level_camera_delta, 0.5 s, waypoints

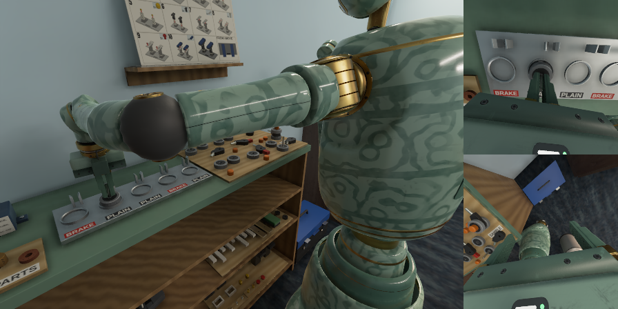R 426 193 1079, 0 100 0, 94 0 34, 110. L -337 317 502, -5 100 8, 84 0 54, 7. Base. Camera 371, -1 40 92, 100 2 0

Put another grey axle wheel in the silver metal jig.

R500500500 L499504503490500494523 B500500500
